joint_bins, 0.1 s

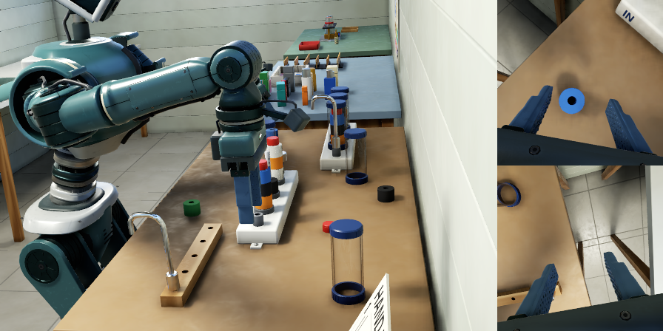R joints 103 61 -88 56 -92 104 -6, 503 -538 237, 2 0 -100, 1 -100 0, 58. L joints 133 116 -125 93 -112 67 12, 336 674 82, 42 23 -88, 48 -88 0, 68. Torso joints 417. Base. Camera 694 -1429 588, -20 93 -30, 98 18 -8

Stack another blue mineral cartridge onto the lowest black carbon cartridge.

128 128 128 128 128 128 128 135 127 128 125 126 128 124 127 157 128 128 128 128
